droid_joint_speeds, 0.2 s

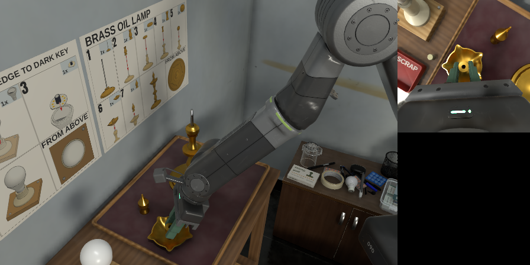R joints 12 51 87 19 17 150, 627 -162 38, 44 1 -90, 1 -100 0, 22. Torso joints 415. Camera 615 351 693, -9 -80 -59, -99 11 0

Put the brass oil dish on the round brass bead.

[0.09, -0.27, -0.04, 0.09, 0.38, -0.36, 1.00, 0.000]
